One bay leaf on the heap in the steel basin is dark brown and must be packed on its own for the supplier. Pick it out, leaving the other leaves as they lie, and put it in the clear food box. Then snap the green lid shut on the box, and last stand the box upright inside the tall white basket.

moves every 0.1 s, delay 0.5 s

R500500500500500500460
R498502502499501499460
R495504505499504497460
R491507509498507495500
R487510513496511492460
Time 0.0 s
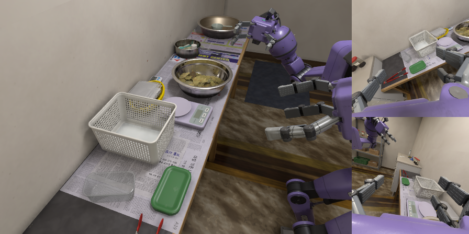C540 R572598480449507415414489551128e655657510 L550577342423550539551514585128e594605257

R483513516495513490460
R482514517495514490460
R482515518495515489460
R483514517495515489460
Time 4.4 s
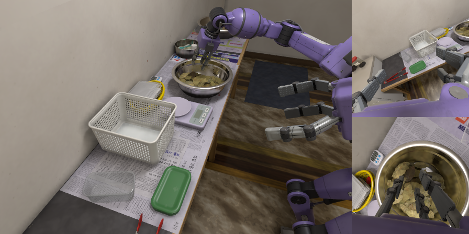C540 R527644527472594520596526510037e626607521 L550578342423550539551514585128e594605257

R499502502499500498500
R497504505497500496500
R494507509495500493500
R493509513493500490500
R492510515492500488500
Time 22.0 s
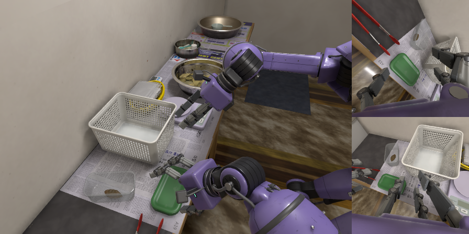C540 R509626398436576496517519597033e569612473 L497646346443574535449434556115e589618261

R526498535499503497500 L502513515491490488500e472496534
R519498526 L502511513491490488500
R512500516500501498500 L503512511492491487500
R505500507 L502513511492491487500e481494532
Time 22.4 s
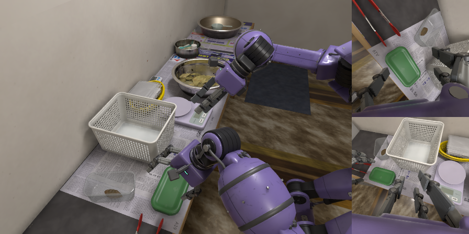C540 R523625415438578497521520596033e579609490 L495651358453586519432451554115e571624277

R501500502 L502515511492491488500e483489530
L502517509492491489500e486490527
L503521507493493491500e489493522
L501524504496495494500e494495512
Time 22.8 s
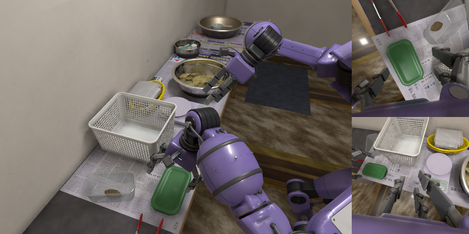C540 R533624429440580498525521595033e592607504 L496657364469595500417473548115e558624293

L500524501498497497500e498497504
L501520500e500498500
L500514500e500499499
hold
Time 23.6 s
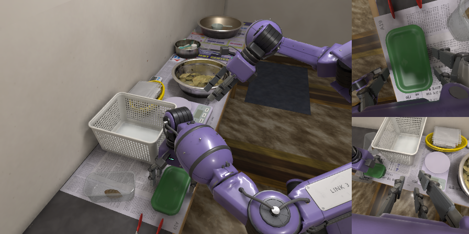C540 R534624430441581498525520595033e594606505 L498674369493598481406500535115e549619310

hold
L500500500500500500475
L500499500
hold
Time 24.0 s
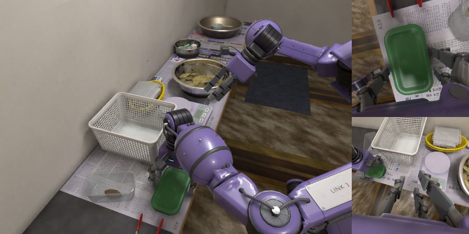C540 R534624430441581498525520595033e594606505 L497674369493598482406500535115e549619310

hold
hold
hold
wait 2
L500501499499500499490
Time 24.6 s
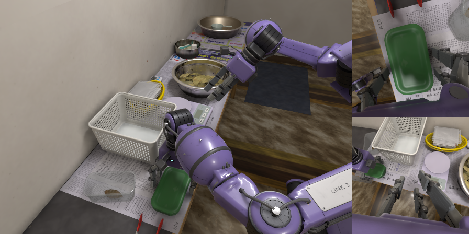C540 R534624430441581498525520595033e594606505 L498674369493598482406499535111e549619310

hold
hold
hold
hold
hold
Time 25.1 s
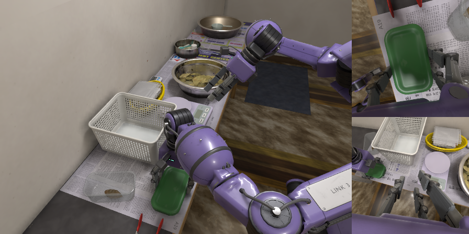C540 R534624430441581498525520595033e594606505 L497674369492598482406499535097e549619309

L500499499
L499493498500502500500
L498484497500505501500
L495475493500509502500
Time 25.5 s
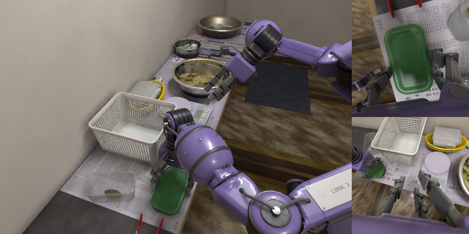C540 R534624430441581498525520595033e594606505 L497674369493598482406499535097e549619310

L493472490500514502500
L491471488501517502500
L489473488501518503500
L486477489501517503500
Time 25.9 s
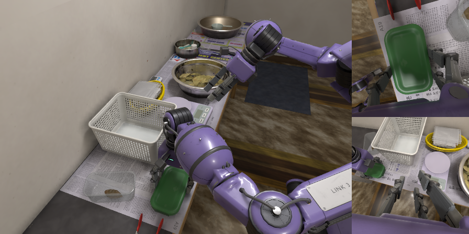C540 R534624430441581498525520595033e594606505 L497672368492598482407499537097e549618309

L482483492500517503500
L478488495500518504500
L474492496501518504500
L471497498501518504500
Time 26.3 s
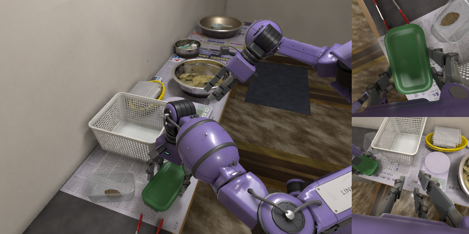C540 R534624430441581498525520595033e594606505 L494660364485598485418496557097e550612304

L468500500500518504500
L467502501500518504500
L467502501501518504500
L467503501501518504500
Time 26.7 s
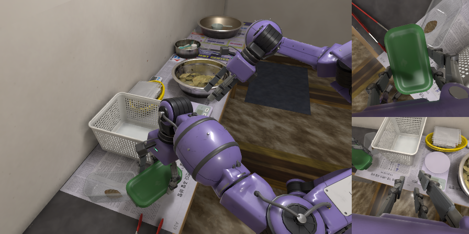C540 R534624430441581498525520595033e594606505 L485653361477597491436492577097e551608301

L467503502501518504500
L468503502501517504500
L472502501500515503500
L480501501500511503500
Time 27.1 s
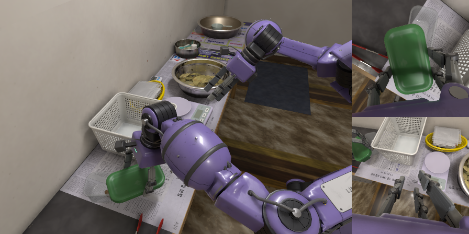C540 R534624430441581498525520595033e594606505 L471653360472596499460489591097e550608303

L488501501500506502500
L495501501500503501500
hold
hold
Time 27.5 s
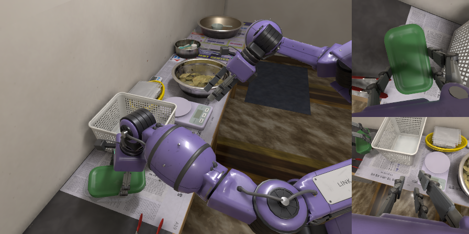C540 R534624430441581499525520595033e594606505 L457654361469595509487486598097e548608310

hold
L500506499e501499498
L500511499
L499511499
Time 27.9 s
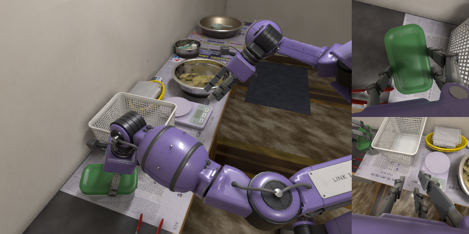C540 R534624430441581498525520595033e594606505 L452654361468594512496486599097e546608314

L498509500
L494506500500501499500
L491504500500501498500
L493504501500500497500
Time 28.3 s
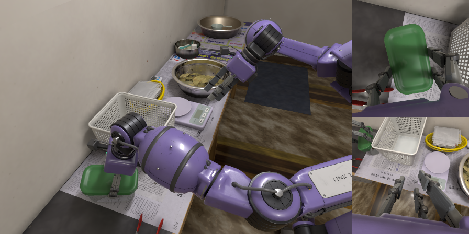C540 R534624430441581498525520595033e594606505 L453656361467594512496486599097e546608314

L498504502500500497500
L500504504500500497500
L500504507
L499503507497500499500
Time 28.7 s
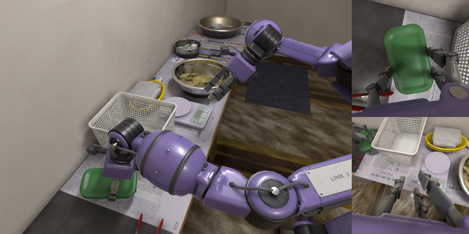C540 R534624430441581499525520595033e594606505 L451659361469594512496486599097e546610315

L499503506495500500500
L500505505493500500500
L500507502491500499500
L500510501491500499500
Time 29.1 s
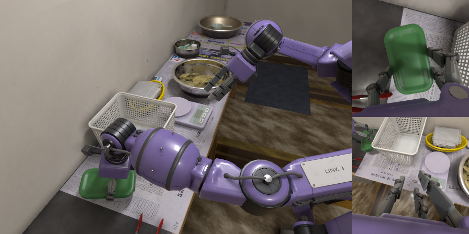C540 R534624430441581499525520595033e594606505 L450660362474596513496485599097e544609322

L500513499493500500500
L500514498495500500500
L500515497
hold
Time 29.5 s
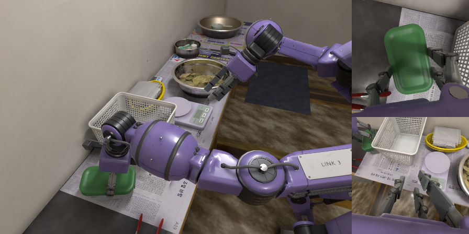C540 R534624430441581499525520595033e594606505 L449660365474596507496492600097e543607327

hold
L500510497
L500506497
L500503496
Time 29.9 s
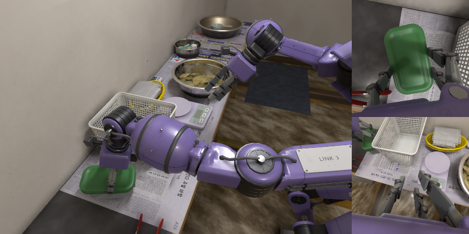C540 R534624430441581498525520595033e594606505 L449659365474597503496496600097e543606331

L500500495
L500498496496500501500
L500497498495500502500
L502495501494500504500
L503494503493500504500
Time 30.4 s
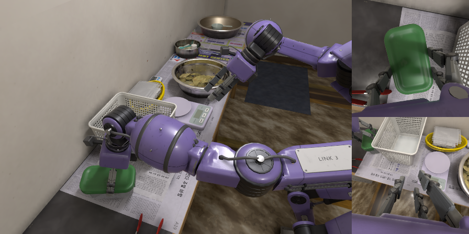C540 R534624430441581498525520595033e594606505 L450659365475597502496497600097e543606331

L504495503493500503500
L503496503495500502500
L501498502497500501500
hold
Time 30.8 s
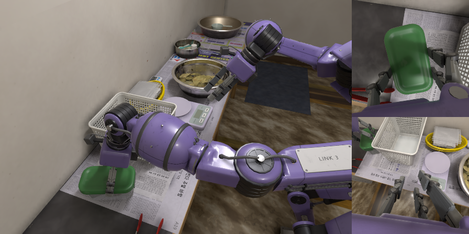C540 R534624430441581498525520595033e594606505 L450658364473596496495503600097e543605331

L500500500
hold
L500501500
L500503503
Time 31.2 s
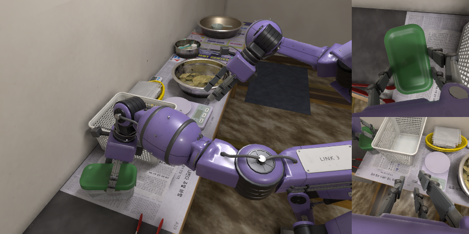C540 R534624430441581498525520595032e594606505 L451656365469594488495511599097e543605329

L501505506
L500506504
L499506501
L495505500500500499500
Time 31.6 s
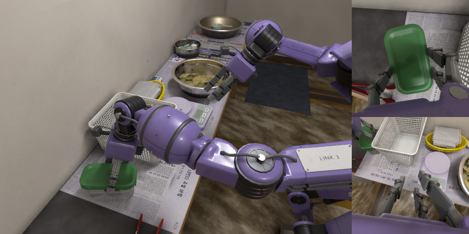C540 R534624430441581498525520595033e594606505 L451656365469594487495512599097e543605330

L492504500500500497500
L495503500500500497500
L499504499500500497500
L500502496500500498500
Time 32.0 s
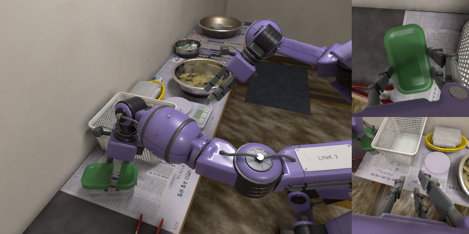C540 R534624430441581498525520595033e594606505 L451658367469594487495512599097e543606331

L500500495500500498500
L500500495502500499500
L500501496503500500500
L500503497505500500500
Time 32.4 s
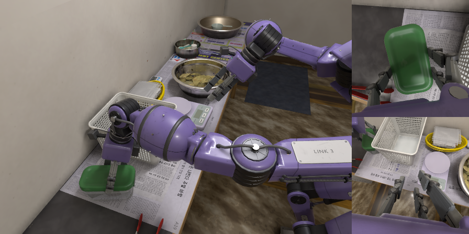C540 R534624430441581498525520595033e594606505 L449660367472595487496512599097e542605337

L500504498507500500500
L500505499507500500500
L500505499505500500500
L500503500
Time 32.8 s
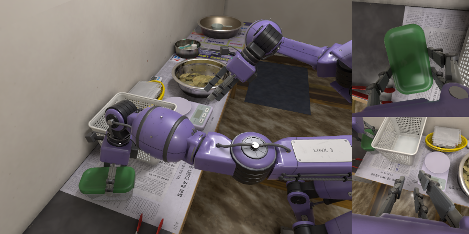C540 R534624430441581498525520595033e594606505 L449660365475596489496510599097e542605339

hold
hold
hold
hold
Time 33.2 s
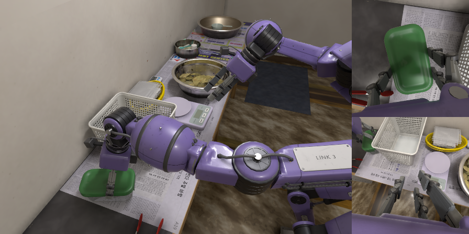C540 R534624430441581498525520595033e594606505 L449662364475597498496501600097e542607333

L500502500
L500506500
L499511500
L499516500
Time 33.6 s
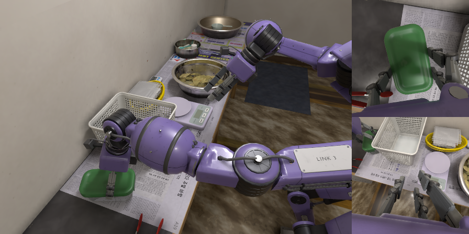C540 R534624430441581498525520595033e594606505 L449662364475597499496500600097e542608332

L498519500
L498520500
L499519499500500499500
hold
hold
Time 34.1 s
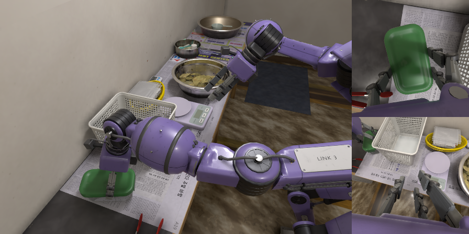C540 R534624430441581498525520595032e594606505 L449662364474597499496500600097e542608333

L499522500500500497500
L499526500500500496500
L498529500500500495500
L498529499500500495500
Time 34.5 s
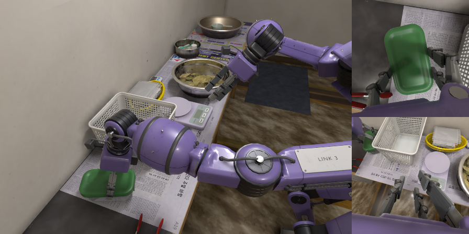C540 R534624430441581498525520595033e594606505 L449663364473596499496500600097e543608332

L501521498
L502517498499499497500
hold
L501517498
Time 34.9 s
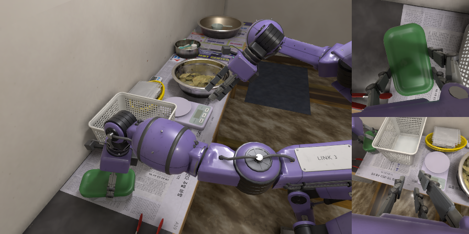C540 R535624430441581499525520595033e594606505 L448665364474597499496500600097e542609334

hold
hold
L501511499499500499500
L501504499500500500500
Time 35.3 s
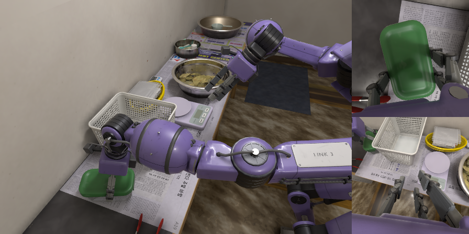C540 R534624430441581498525520595033e594606505 L448667365476597500496499600096e542609338

L500497500
L501489500500500501500
L501484501
L501486499
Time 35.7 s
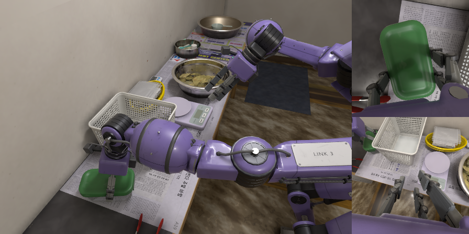C540 R534624430441581498525520595033e594606505 L448667365476597500496499600096e542609339

L500492500
hold
L500500500
hold
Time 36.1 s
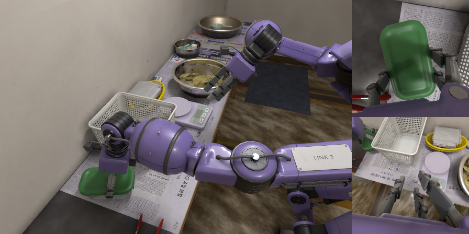C540 R534624430441581498525520595033e594606505 L448664365475597500496499600096e542609335

L500498500
L501491501500501501500e499493494
L502481502500502502500
L504467504500503503500
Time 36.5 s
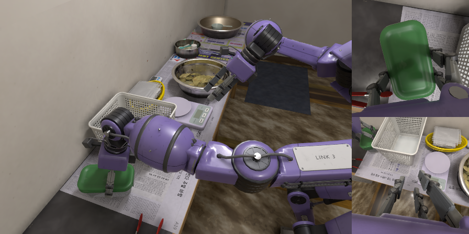C540 R534624430441581498525520595033e594606505 L448661365475597500496499600096e542607334

L505456507500504503500
L505450511501506503500
L505449516501506503500
L506452521500506503500
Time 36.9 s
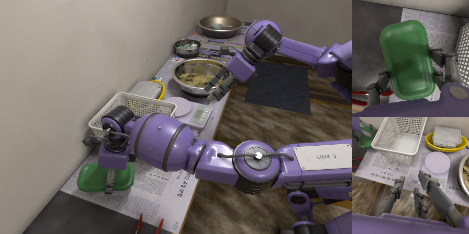C540 R534624430441581498525520595033e594606505 L449659365474597500497499600096e542606333

L508456527500507503500
L510466537500508502500
L511477546500507501500
L512489551500507501500e499490527
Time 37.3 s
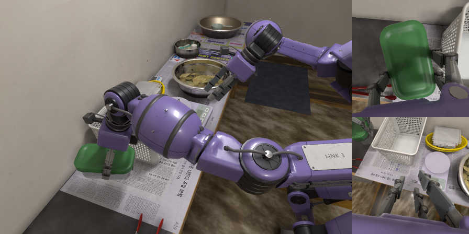C540 R534624430441581498525520595033e594606505 L451639369470595503505498600096e543599328

L514496552500507500500
L514500552500507500500
L514503552501507500500
L513513548501507499500
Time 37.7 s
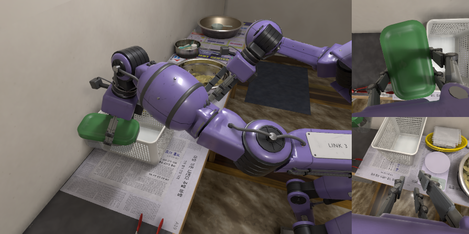C540 R534624430441581499525520595033e594606505 L455622383467594507515498599096e543590333

L511525541500506499500
L507539526499504498500
L503549510499502497500
L500552501500501497500
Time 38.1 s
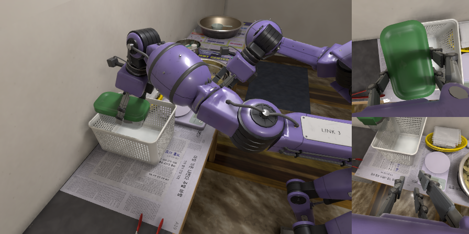C540 R534624430441581499525520595033e594606505 L461620405468594510526499597096e543588346

L500550500499501497500
L501546500499500497500
L501542500499500497500e502517506
L500533499499500498500e502511506
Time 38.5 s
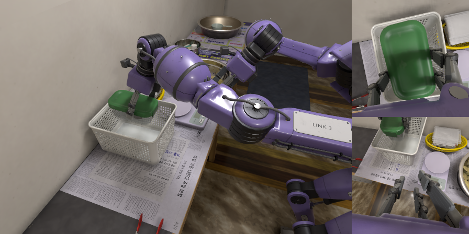C540 R534624430441581498525520595033e594606505 L465633420471595511533499594096e544592357

L500523499
L501516500
L500513500
L500507500500500499500
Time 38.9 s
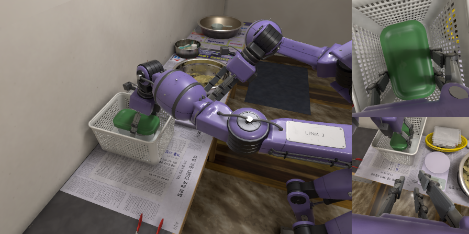C540 R534624430441581498525520595033e594606505 L465655421476596510533498594096e544604359

hold
hold
hold
L500502500500500500516
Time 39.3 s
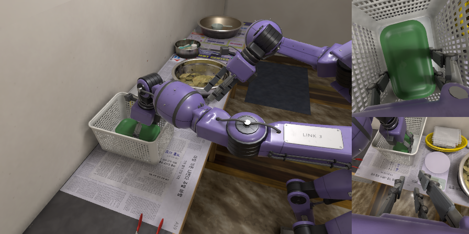C540 R534624430441581498525520595033e594606505 L465665420477597510533498594096e544608361

hold
hold
L500501500501500500500
hold
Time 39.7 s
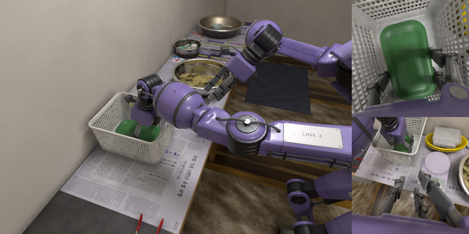C540 R534624430441581498525520595032e594606505 L465666420478597509534499594096e545609362

hold
hold
hold
hold
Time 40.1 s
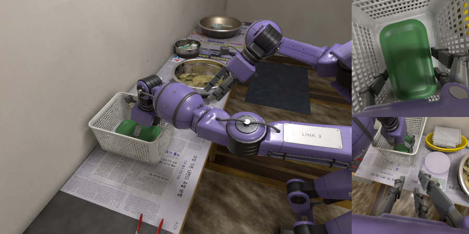C540 R534624430441581498525520595033e594606505 L465667420478597509534499594112e545609362

hold
L500496500
L499490500500500501500
L500482500
L501475500500500502500
